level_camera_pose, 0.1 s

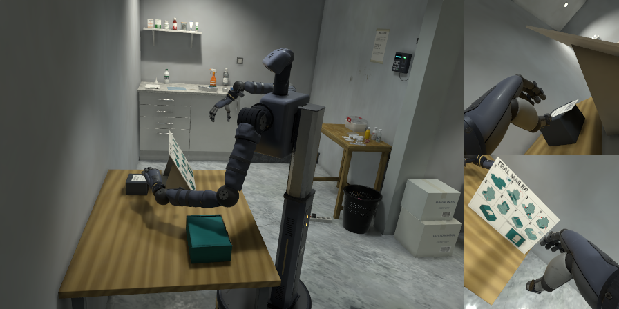R -29 518 2050, 0 100 0, -95 0 -32, 80, tips 15 -1 124, 21 94 125, 4 95 126, -13 95 121, -28 96 107. L -346 734 1614, -42 50 76, 24 87 -43, 30, tips 15 -24 124, 21 -69 125, 4 -69 125, -13 -70 121, -28 -72 109. Base. Camera 861, 3 34 94, 100 -8 0
R493629763500600500405500468080t500500500i500500500m500500500r500500500l500500500 L413684653458550576524587457030t500500500i500500500m500500500r500500500l500500500 B500500500

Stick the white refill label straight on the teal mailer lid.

Ri499500501l500501500 L416688660463550578522587455030
